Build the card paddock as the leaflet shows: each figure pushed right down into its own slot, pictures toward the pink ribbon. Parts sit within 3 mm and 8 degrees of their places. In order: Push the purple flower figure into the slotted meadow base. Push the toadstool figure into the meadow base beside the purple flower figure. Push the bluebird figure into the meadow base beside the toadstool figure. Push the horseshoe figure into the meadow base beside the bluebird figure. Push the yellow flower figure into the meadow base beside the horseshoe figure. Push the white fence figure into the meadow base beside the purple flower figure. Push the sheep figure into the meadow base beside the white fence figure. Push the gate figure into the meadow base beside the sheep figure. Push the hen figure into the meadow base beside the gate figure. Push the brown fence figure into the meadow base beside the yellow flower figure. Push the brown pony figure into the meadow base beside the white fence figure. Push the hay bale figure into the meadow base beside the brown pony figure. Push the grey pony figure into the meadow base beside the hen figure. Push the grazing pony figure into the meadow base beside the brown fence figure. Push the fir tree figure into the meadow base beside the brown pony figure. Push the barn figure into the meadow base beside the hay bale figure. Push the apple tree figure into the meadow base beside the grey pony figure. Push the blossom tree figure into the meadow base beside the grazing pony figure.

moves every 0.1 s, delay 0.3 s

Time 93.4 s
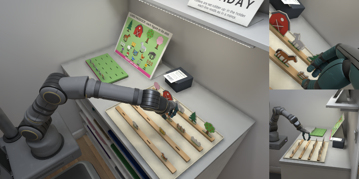C543 R531662381505600505582493557015t513525604i518553606m503553605e432610368

R512505477500499499500
R506505488
hold
hold
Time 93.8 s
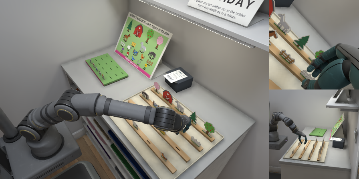C543 R541663362506600505580492559015t513525604i518553606m503553605e443624359

hold
hold
hold
hold
R500499501
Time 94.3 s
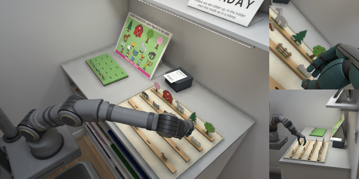C543 R542664360507600505580491559015t513525604i518553606m503553605e444625358

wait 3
B502499500
B512497500
B527492500
B540489500
B543487500
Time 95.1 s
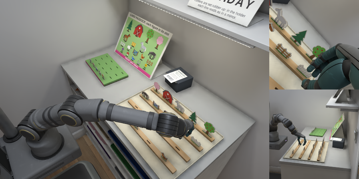C543 R542663360507600505580491559015t513525604i518553606m503553605e444625358

B536490500
B520494500
hold
hold
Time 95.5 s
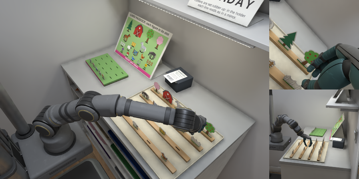C543 R557664366507600505580492559015t513525604i518553606m503553605e457625363

hold
hold
hold
hold
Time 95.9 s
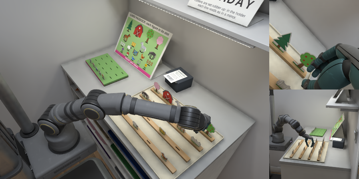C543 R560663367507600505580491559015t513525604i518553606m503553605e462624365

R500508500
R501517501
R501530501
R501538500
R500541500
